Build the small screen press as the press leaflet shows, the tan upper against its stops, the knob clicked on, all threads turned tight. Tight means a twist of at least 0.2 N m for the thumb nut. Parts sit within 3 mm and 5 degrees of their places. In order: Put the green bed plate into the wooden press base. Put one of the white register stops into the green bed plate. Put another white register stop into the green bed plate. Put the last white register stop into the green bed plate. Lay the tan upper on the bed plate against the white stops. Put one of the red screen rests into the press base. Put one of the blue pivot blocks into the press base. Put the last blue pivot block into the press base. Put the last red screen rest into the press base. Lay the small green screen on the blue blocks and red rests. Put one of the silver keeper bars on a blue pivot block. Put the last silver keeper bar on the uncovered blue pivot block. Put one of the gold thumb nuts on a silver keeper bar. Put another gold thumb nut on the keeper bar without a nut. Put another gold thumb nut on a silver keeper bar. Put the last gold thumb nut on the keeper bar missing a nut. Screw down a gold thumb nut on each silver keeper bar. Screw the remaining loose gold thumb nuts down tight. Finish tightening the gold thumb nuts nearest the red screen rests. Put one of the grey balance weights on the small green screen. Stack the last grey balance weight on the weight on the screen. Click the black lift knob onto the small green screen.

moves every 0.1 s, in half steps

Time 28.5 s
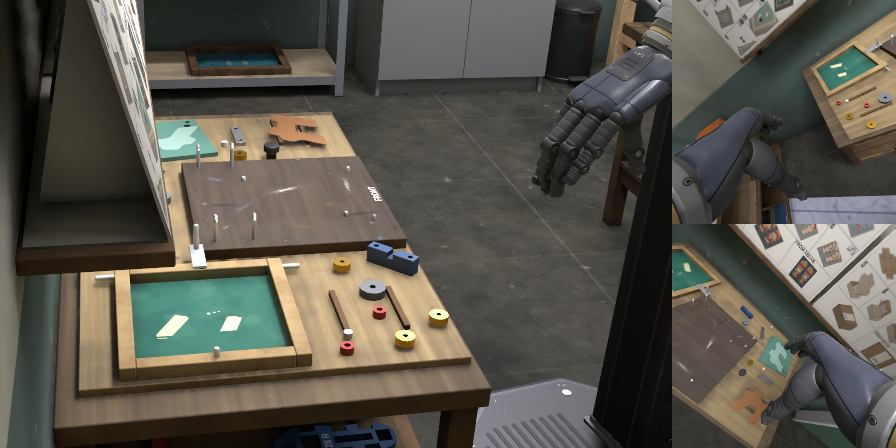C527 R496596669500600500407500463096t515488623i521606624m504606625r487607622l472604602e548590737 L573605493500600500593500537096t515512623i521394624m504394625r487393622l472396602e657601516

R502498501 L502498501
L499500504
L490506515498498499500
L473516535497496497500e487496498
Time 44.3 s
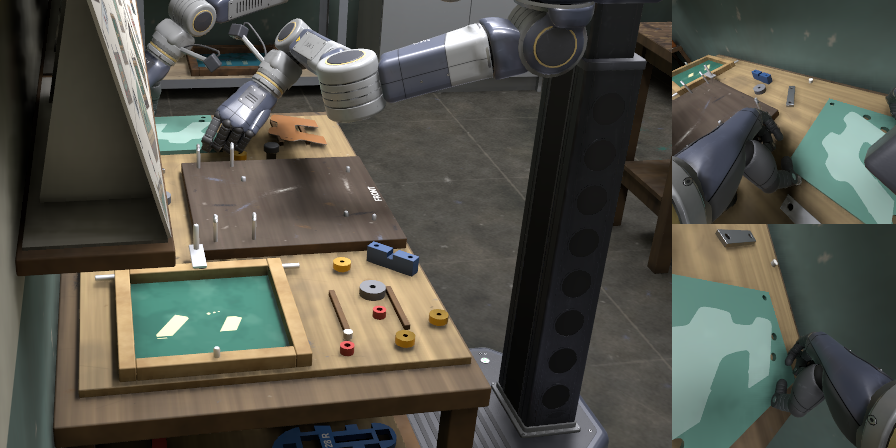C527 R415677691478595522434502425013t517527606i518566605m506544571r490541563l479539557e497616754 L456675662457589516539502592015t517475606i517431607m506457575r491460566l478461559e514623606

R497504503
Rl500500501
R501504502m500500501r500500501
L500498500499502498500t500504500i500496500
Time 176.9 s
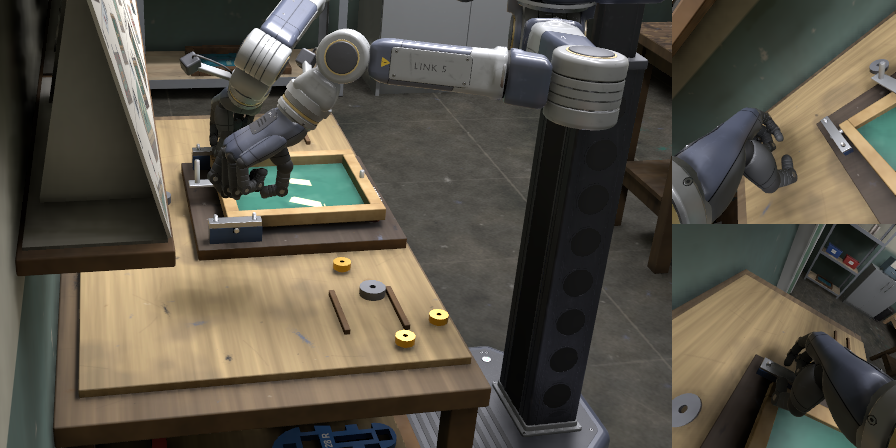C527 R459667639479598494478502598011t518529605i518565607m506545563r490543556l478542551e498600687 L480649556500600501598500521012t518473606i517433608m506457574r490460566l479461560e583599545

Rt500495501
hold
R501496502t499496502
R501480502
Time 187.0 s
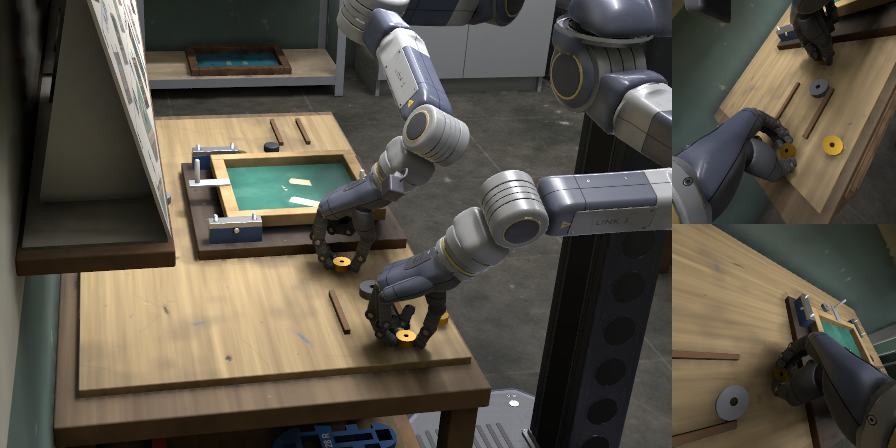C527 R512675564500600500405499532019t515528624i523563625m506562625r490540564l479539558e521600628 L531675518501600500595499468019t515472624i524437626m506438626r490460565l479461559e632622516

Rr500500497 Lt501488497i499506498m500505497l501500497
R501494504i500494499r500500497l501501497 Lt501488497i499507498m500506498r500500497l501500497
R499476504498498501500 Lr500500497l501500497
R495454510498494501500r500500497l500500498e490466515 L501494504
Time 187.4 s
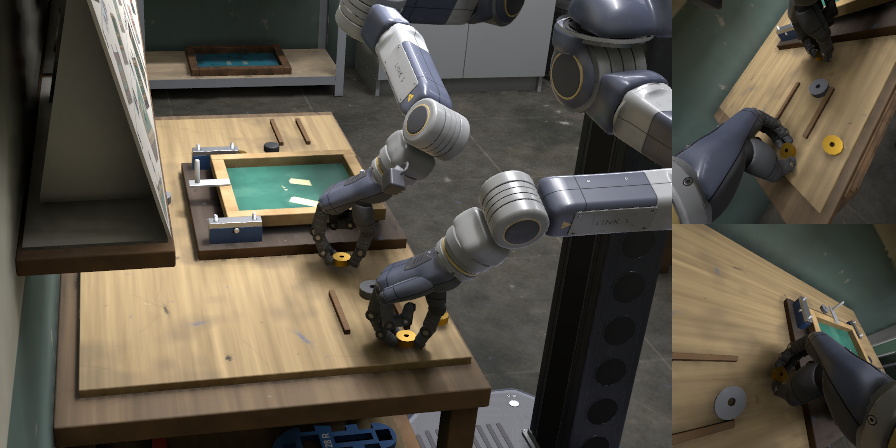C527 R511671565499600500405500531019t515528624i524562625m507562626r490540561l479540555e520599629 L531675518501600500595499468018t515471624i524438625m506439625r490460561l479461555e632622516

R479432529500484500500t501511497r500500497l500500498e471446544 L497478505r500500497l500500498
R463420550500470500500e453438574 L491462511
R443430575500456500500r500501497l500501498e439434613 L470452532500496500500r500499497l500499498e471466477
R427450594500444500500e440442644 L445448554500492500500e447458468
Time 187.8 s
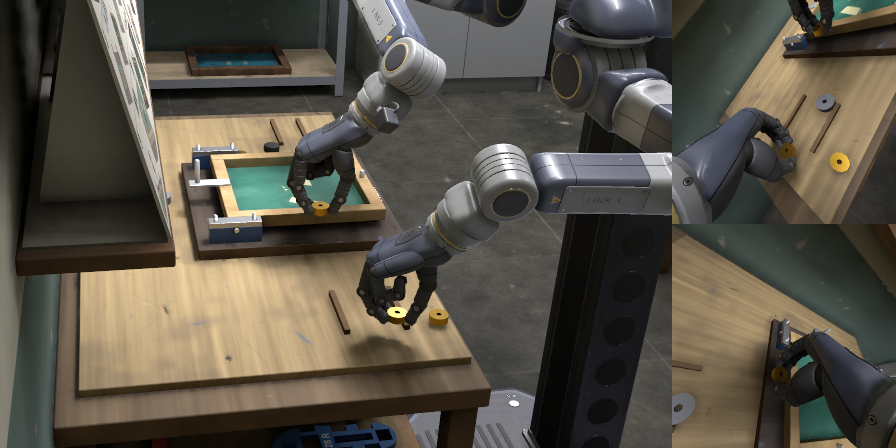C527 R501656577499600500400499504018t515528624i524562625m507562626r490541558l479540553e510586645 L526666522501600500595499470018t515471624i524438625m506439625r490460558l479460553e629617513

R420474604499438498500e450460664 L425446565500490500500e424456462
R419488607500436500500r499501499l500501499e467476674 L417446572500490500500r499499499l500499499e406454463
R419496607500434500500e488490672 L414454577500490500500e392456471
R420498604500436500500e504504665 L413466579499490502500e382460480
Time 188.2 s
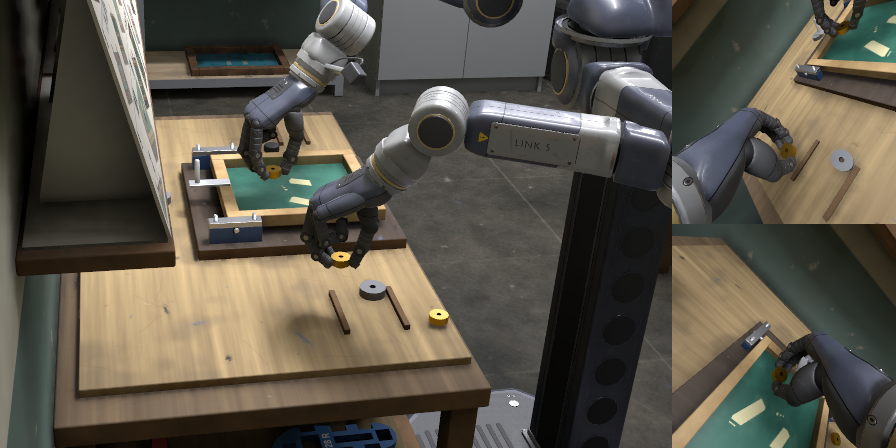C527 R483654600500600500410500456018t515528624i524562625m507562626r490542556l478541551e503579683 L507656538501600500597499477018t515471624i524438625m506439625r490459557l478459552e609607505

R426498596500442500500r500502499e516514641 L411482582499488502500r500499499l500499499e374468491
R433498586500448500500e521524615 L409494583500488500500e368478503
R437498579500452500500e521538594 L407500581500488500500e366486518
R441500576501454502500e518552578 L407506581501488502500e369492530
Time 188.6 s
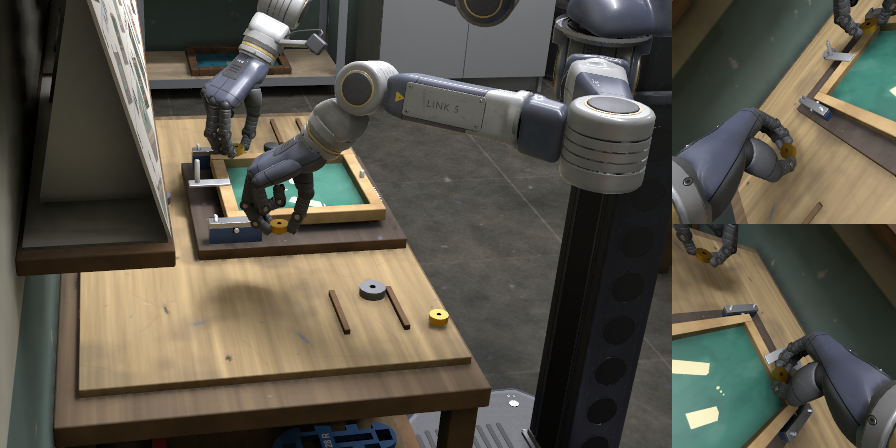C527 R468654618500600500433500425018t515528624i524562625m507562626r490543556l478542551e507584709 L487655556501600500599499486018t515471624i524438625m506439625r490458556l478458551e580601506

R446502572501456502500e513562561 L414510577501488502500e381500541
R449504567500458500500e509570545 L423510570501490502500e397504547
R454510563500460500500e506570527 L436510558501492502500e413506544
R458514558501464502500e502558514 L451508546500492500500e435504540
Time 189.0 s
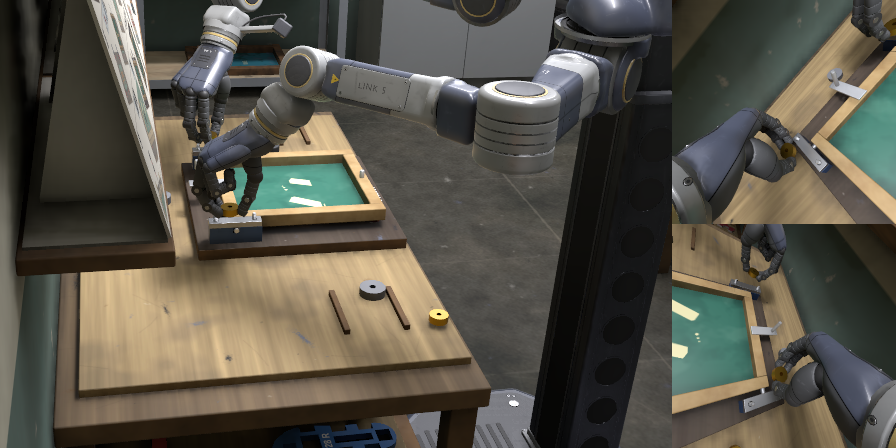C527 R456656633500600500459500409018t515528624i524562625m507562626r490543556l478542551e509598720 L470658570501600500600499493018t515471624i524438625m506439625r490458556l478458551e557601515

R469512542501474502500 L467506528
R482508524500482500500 L480502516499498502500
R493504510 L493500506
R501500502
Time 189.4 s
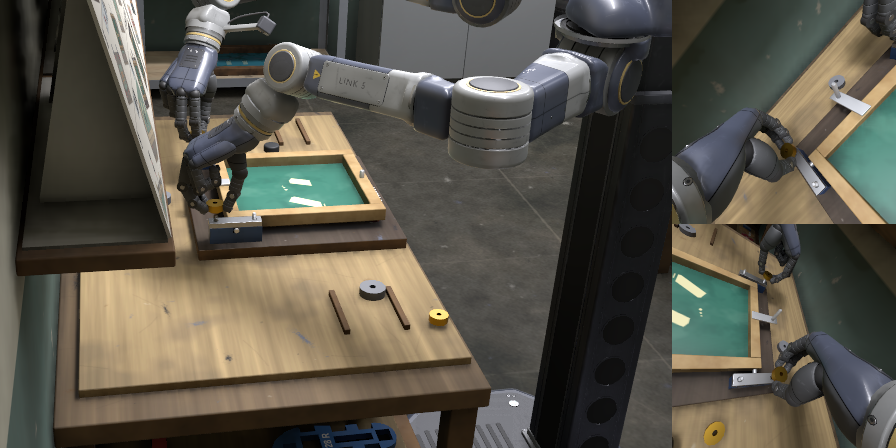C527 R452658637500600499469499405018t515528624i524562625m507562626r490543556l478542551e509605721 L466658574501600500600499494018t515471624i524438625m506439625r490458556l478458551e551602519

hold
hold
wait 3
R504498499
L502500499
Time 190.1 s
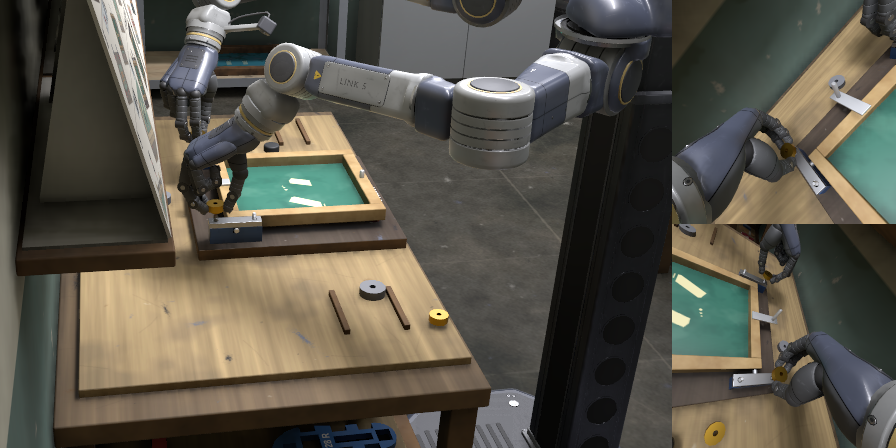C527 R452658637500600500469500405018t515528624i524562625m507562626r490543556l478542551e509605721 L466658573500600500600500494018t515471624i524438625m506439625r490458556l478458551e551602519

R502498499
hold
hold
R501506502500498500500 L502504499
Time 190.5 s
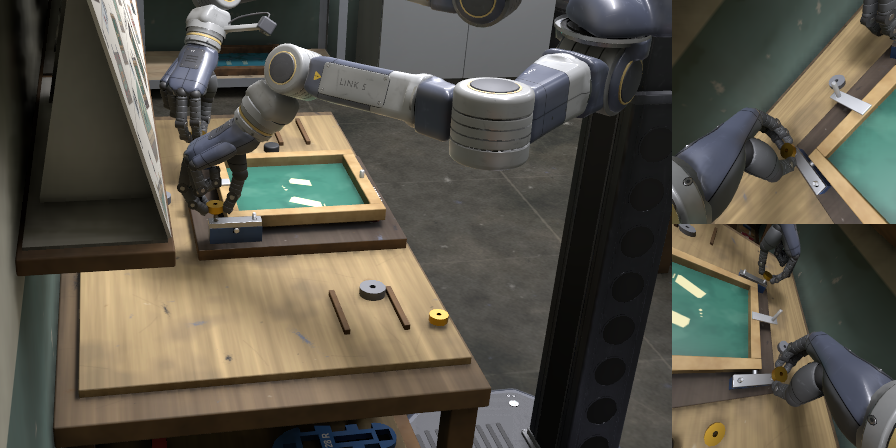C527 R452658637500600500469500405018t515528624i524562625m507562626r490543556l478542551e509605721 L466659573500600500600500494018t515471624i524438625m506439625r490458556l478458551e551602519

R501514504 L504510499499498498500
R501514502 L502512499
R502510501498504501500e500500500 L502508501500504500500e500502500
R502506499498528501500e501496504 L502504501500530500500e508498493
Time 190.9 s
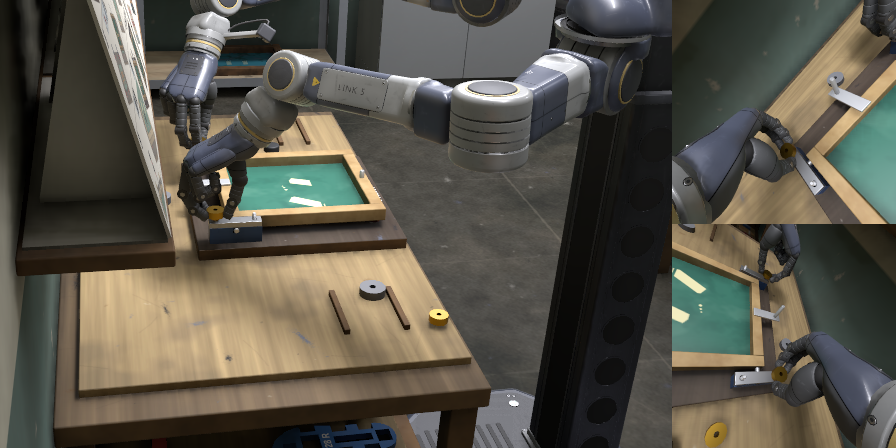C527 R452661637500600499466499406018t516528624i524562625m507561626r490543556l478542551e509606721 L466661573501600500600499491017t515471624i524438625m506439625r490458556l478458551e551603519

R502500499500556500500e509440510 L504500499500556500500
R502500501500568500500 L502502499500566500500
R502500501500566500500 L502502499501566502500
R502502499500564500500 L504500499500564500500e495538506
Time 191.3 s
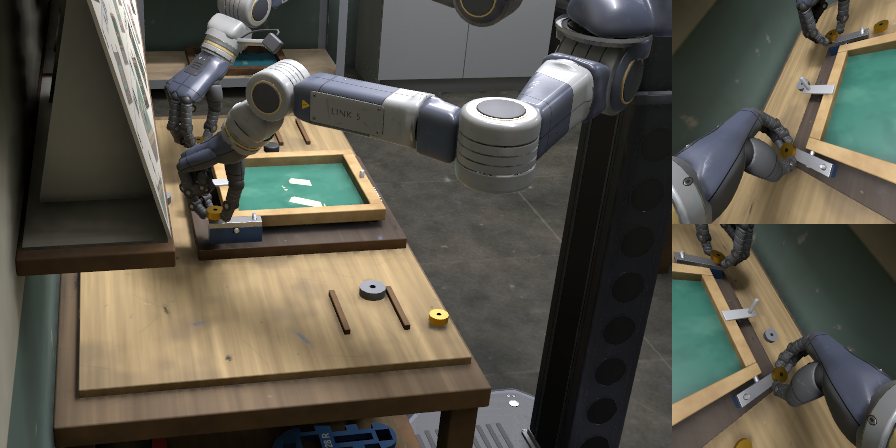C527 R452661638500600499426499433018t515528624i524561625m507561625r490543556l478542551e511591721 L466661573500600499584499446017t516471624i524438626m506439625r490458556l478458551e553608517

R502502501500564500500e491460469 L504502499500564500500
R504502501500570500500t503512497i498495498e483514476 L502502499500570500500
R502502499500582500500e474548474 L502502501500580500500
R502500499498580501500 L504502501500580500500
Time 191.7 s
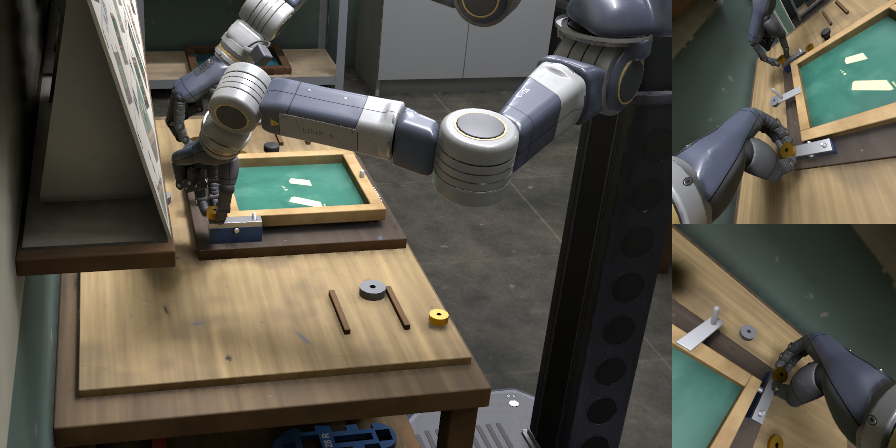C527 R452661638499600499402499482018t515528624i523561625m506561625r490543556l478542551e508590716 L466661573499600499543499410017t516471624i524437626m506439625r490458556l478458551e548614522

R502500499500550500500 L504500501502550499500
R502500499
hold
hold
Rt501508498i500497499m500496499 Lt500492498i499505499m500504499r500499500
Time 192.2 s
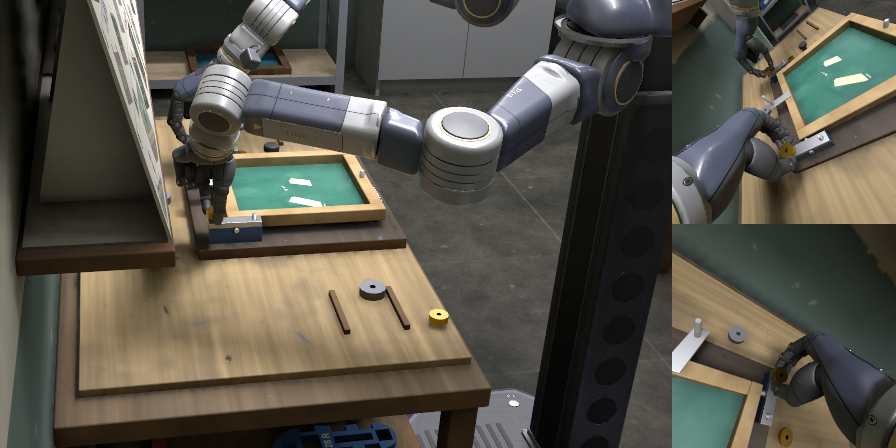C527 R452661638499600500400499496019t515528624i524561625m507561626r490543556l478542551e506591712 L466661574499600500530500405018t516471624i524437626m506439626r490457556l478458551e544615526

Rt500502500i500499500m500499500 Lt500498500i500501500m500501500r500499500
Rt500499500i500501500m500501500 L504502499t500501500i500499500m500499500r500501500
Rt500498500i500502500m500502500 Lt500502500i500498500m500498500r500501500
Rt500497500i500504500m500504500 Lt500503500i500497500m500496500
Rt500496500i500506500m500505500 Lt500504500i500495500m500495500
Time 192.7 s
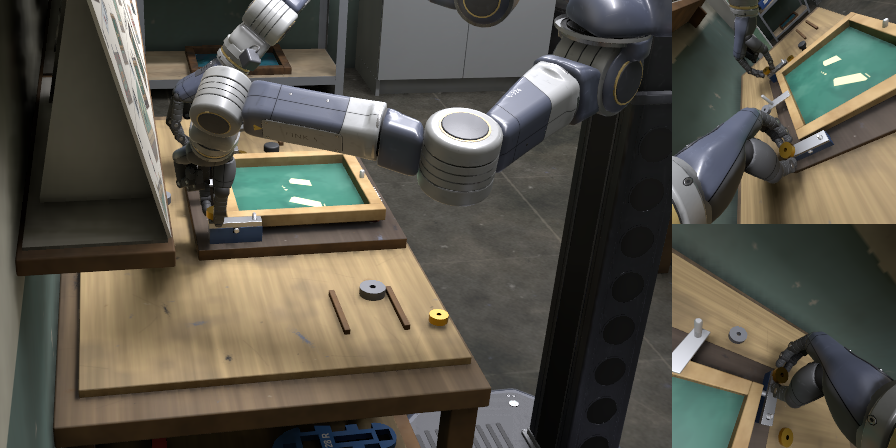C527 R452661637499600500400499496025t515525624i524565625m507565626r490543556l478542551e506591712 L466662573500600500530500404024t516474624i524434626m506436626r490458556l478458551e544616525

Rt500494500i500508500m500509500r500499502l500499504 Lt500506500i500492499m500489499r500502503l500501501
Rt500497500i500507500r500498506l500499503 Lm500492500r500501506l501502505
Rr500499504l501498506 Li500496500m500495500r500501505l500501504
Rr500499506l501499504 Lt499501500l500501503
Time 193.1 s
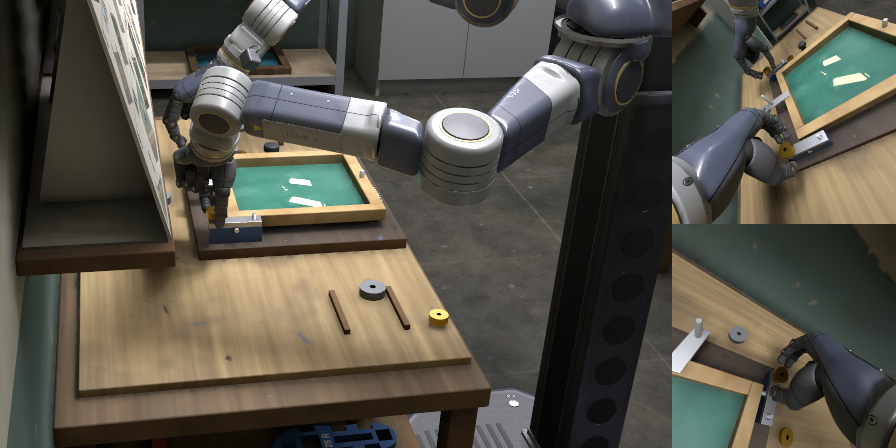C527 R452661637499600500400499496037t515521624i524572625m507572626r490542561l478540556e506591712 L466662573500600500530500404037t516479624i524427625m506427626r490460561l478460555e544616525

Rr500499505l500500503 Lr500500502l501502503
Rr500498503l500500502 Lr500500502
R502494501r500500502 L502492501r500500502l501501502
R503476503r500500501 L502476501r500500502l500500501
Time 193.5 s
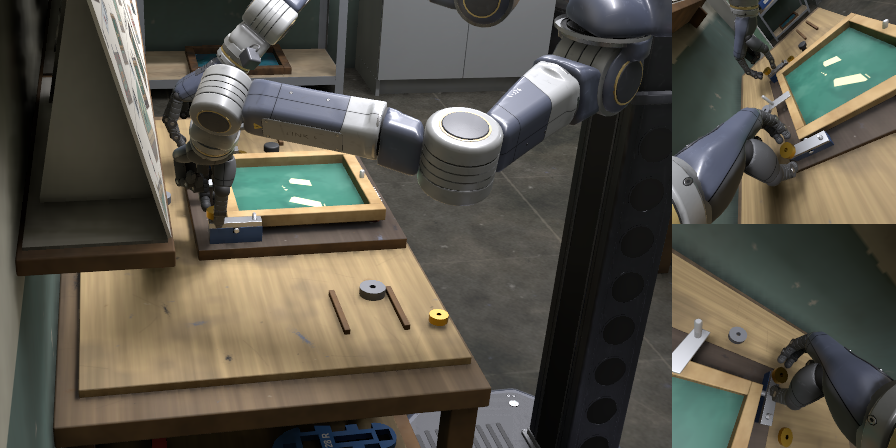C527 R452660638499600500400499496037t515521624i524573625m507573626r490540565l478539559e506591712 L466660573500600500530500404037t515479624i524427626m506427626r490460564l479462558e544615525

R511460509500506500500 L504460499r500500502l500500501
R533456534500520500500 L515456494r500500502
R554470557500532500500e521492536 L535460484498502501500l500499501
R561512568499536498500e516524539 L567478466
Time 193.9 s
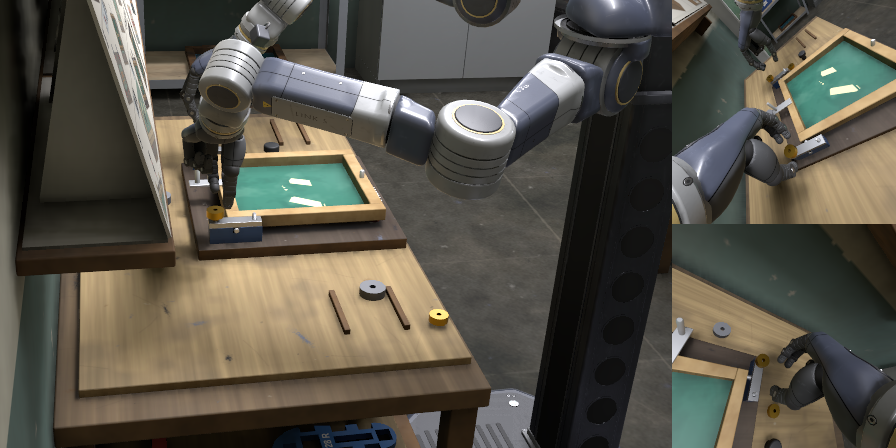C527 R460653646499600500401499513037t515521624i524573625m507573626r490540566l478539559e509587717 L471652571499600499529499404037t515479624i524427626m506427626r490460566l479461559e546612523

R554552564501534498500e508534529 L594492450500502500500
R540568545501526498500e502532514 L607500440501504498500
R526564526500516500500 L613502438501504498500
R515546516500510500500 L613500438502504499500e607518459
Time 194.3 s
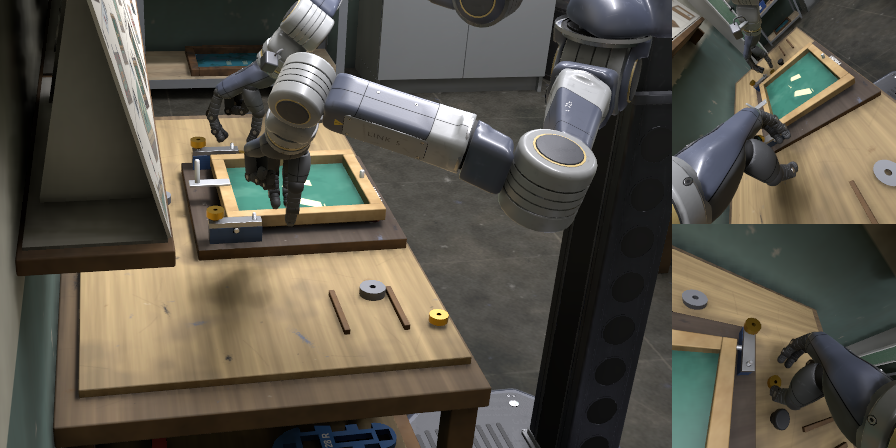C527 R467667655499600500404499529037t515521624i524573625m507573626r490540566l478539559e511594722 L495652558499600499527499404037t515479624i524427626m506427626r490460566l479461559e567615510

R512528511502506499500 L616500439502506499500e609514468
R506512507 L616500439e608514479
L614500440501504498500e605514488
L614506440501506498500e608518498
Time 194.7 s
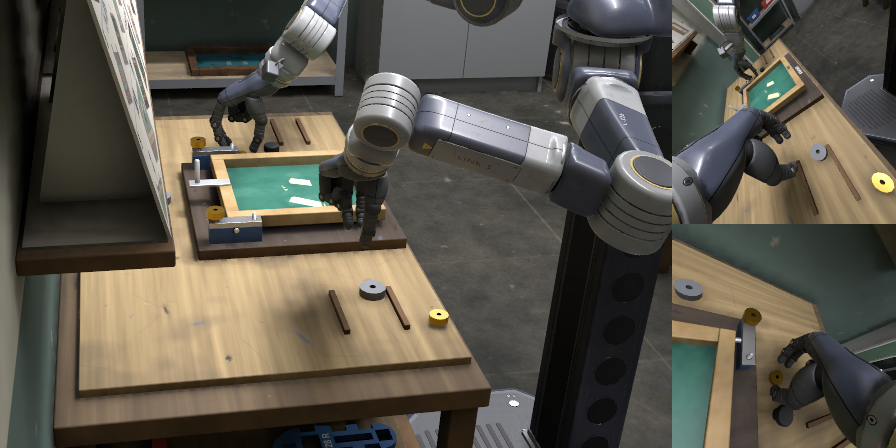C527 R468670656500600500405499531037t515521624i524573625m507573626r490540566l478539559e510596722 L520652544499600500524500403037t515479624i524427626m506427626r490460566l479461559e592619505

L610516441e607522509
L598536449499504498500e590528517
L580556460e573532523
L558562471501502498500e554532522
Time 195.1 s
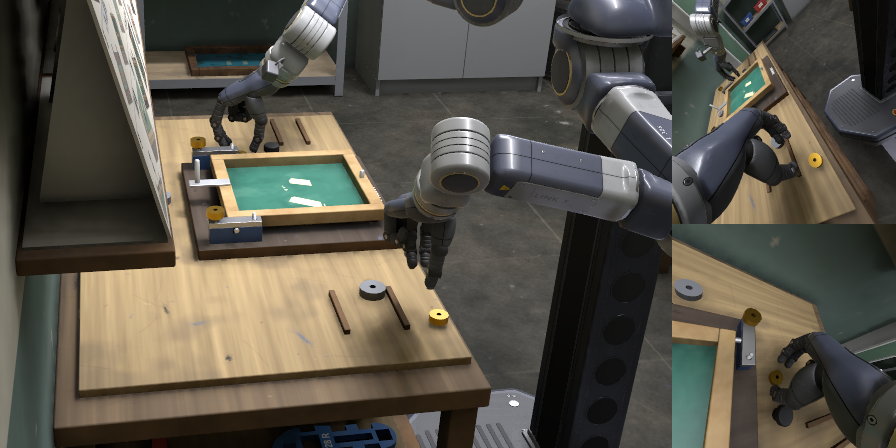C527 R468669656500600501405499531037t515521624i524573625m507573626r490540566l478539559e510596722 L539661534500600500521500402037t515479624i524427626m506427626r490460566l479461559e614625509

L538556481e535528519
L522540489499502498500e518518511
R502500501 L513524496
L508510500
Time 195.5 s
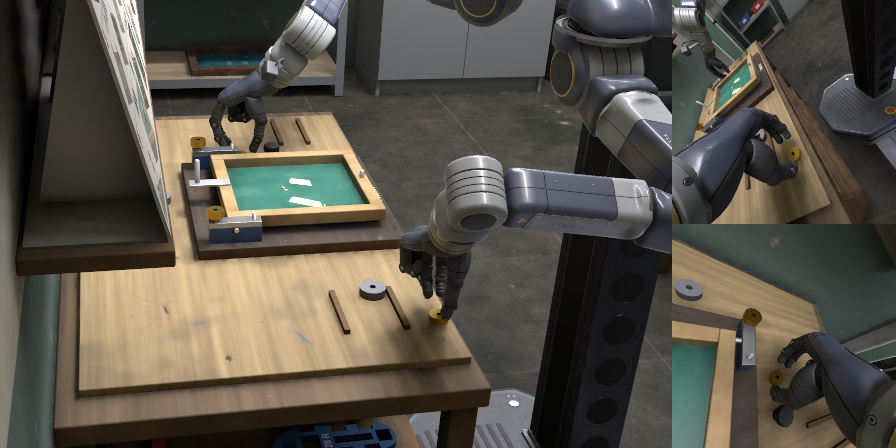C527 R468669656500600501405499531037t515521624i524573625m507573626r490540566l478539559e510596722 L544669532501600501520500402037t515479624i524427626m506427626r490460566l479461559e619630512

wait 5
R501500502
L501498502
hold
hold
R501500504 L501502502
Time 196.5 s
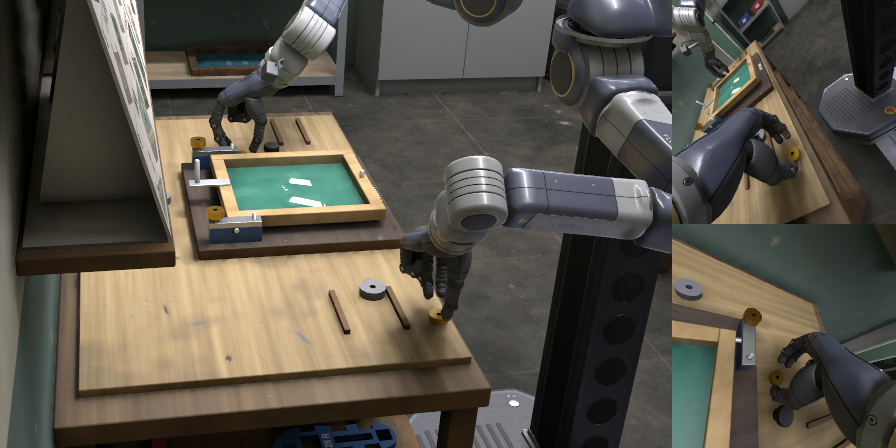C527 R468670656500600501405499531037t515521624i524573625m507573626r490540566l478539559e510596722 L544669532501600500520500402037t515479624i524427626m506427626r490460566l479461559e619630512

R502510506 L500512500499500502500
R503520510498502499500 L498522501
R502522508 L498522501
R501518504 L501518502
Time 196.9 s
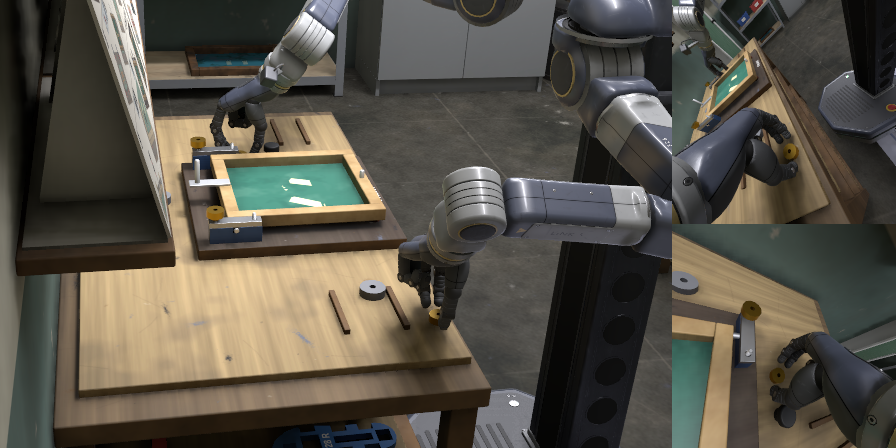C527 R468673657500600500405500532037t515521624i524573625m507573626r490540566l478539559e510598723 L543673532500600500520500402037t515479624i524427626m506427626r490460566l479461559e619632513

L502510501
R502502499
hold
hold
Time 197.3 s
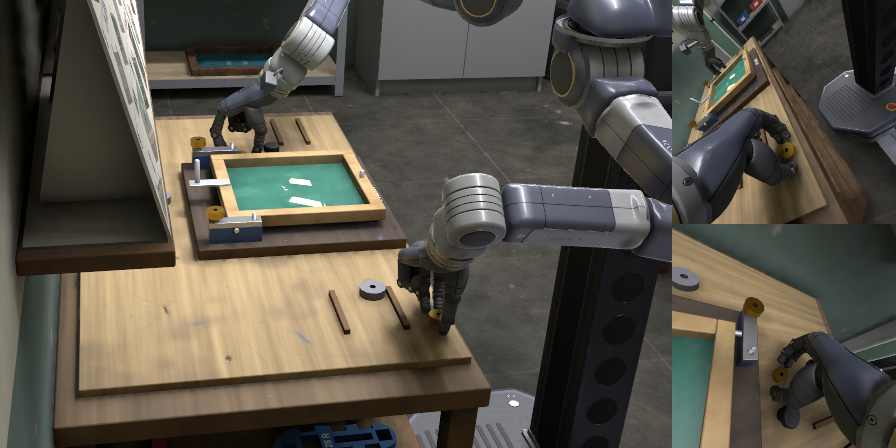C527 R468675657500600500405500532037t515521624i524573625m507573626r490540566l478539559e510599722 L543675532500600500520500402037t515479624i524427626m506427626r490460566l479461559e620633514

Rt500504500i500497500m500495499 Lt500496500i500505500m500505500
Rt500505500i500496500m500494499 Lt500495500i500506500
Ri500496500m500495500 Lt500495500i500506500m500506500
Rt500504500i500496500m500496500 Lt500496500i500506500m500506500
